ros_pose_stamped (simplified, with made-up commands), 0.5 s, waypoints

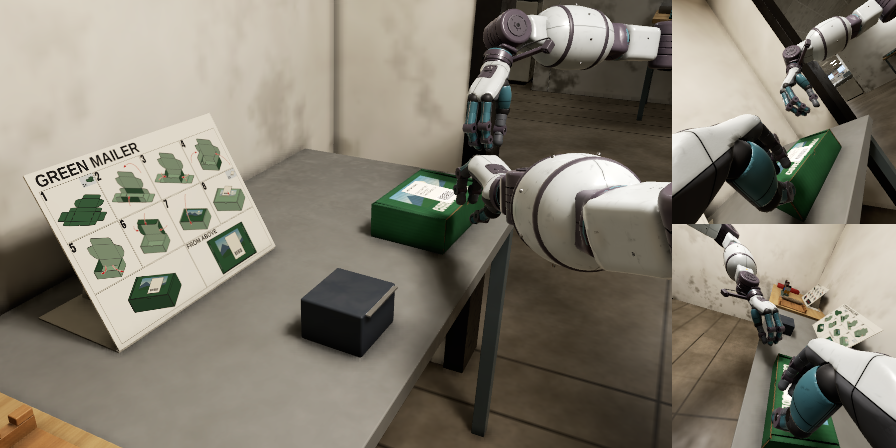R 715 -103 184, -17 9 -98, 24 97 4, 30, tips 22 33 153, 30 83 155, 6 83 154. L 667 129 122, 43 -41 -81, -57 57 -59, 22, tips 21 -37 153, 30 -79 155, 6 -79 155. Base. Camera 323 1224 596, 46 -78 -42, -86 -51 0
right_pose: {position: {x: 0.7147, y: -0.1025, z: 0.1843}, orientation: {x: -0.117, y: -0.988, z: -0.033, w: 0.091}}
right_gripper: {position: 0.0299}
right_thumb: {thumb_x: 0.0216, thumb_y: 0.0329, thumb_z: 0.1535}
right_index: {index_x: 0.0297, index_y: 0.0829, index_z: 0.1545}
right_middle: {middle_x: 0.0061, middle_y: 0.0834, middle_z: 0.1543}
left_pose: {position: {x: 0.6670, y: 0.1288, z: 0.1219}, orientation: {x: -0.364, y: 0.878, z: -0.286, w: 0.124}}
left_gripper: {position: 0.0221}
left_thumb: {thumb_x: 0.0212, thumb_y: -0.0368, thumb_z: 0.1532}
left_index: {index_x: 0.0302, index_y: -0.0792, index_z: 0.1547}
left_middle: {middle_x: 0.0055, middle_y: -0.0793, middle_z: 0.1545}
base: {forward: 0.0000, left: 0.0000, turn_left: 0.000}

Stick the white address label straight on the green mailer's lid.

right_pose: {position: {x: 0.6516, y: -0.1990, z: 0.2072}, orientation: {x: -0.284, y: -0.958, z: -0.014, w: 0.033}}
right_gripper: {position: 0.0301}
right_thumb: {thumb_x: 0.0217, thumb_y: 0.0327, thumb_z: 0.1535}
right_index: {index_x: 0.0297, index_y: 0.0833, index_z: 0.1545}
right_middle: {middle_x: 0.0061, middle_y: 0.0836, middle_z: 0.1544}
left_pose: {position: {x: 0.6561, y: 0.2098, z: 0.1834}, orientation: {x: -0.378, y: 0.918, z: -0.108, w: 0.054}}
left_gripper: {position: 0.0223}
left_thumb: {thumb_x: 0.0209, thumb_y: -0.0368, thumb_z: 0.1533}
left_middle: {middle_x: 0.0054, middle_y: -0.0792, middle_z: 0.1545}
base: {forward: 0.0002, left: 0.0001, turn_left: 0.001}
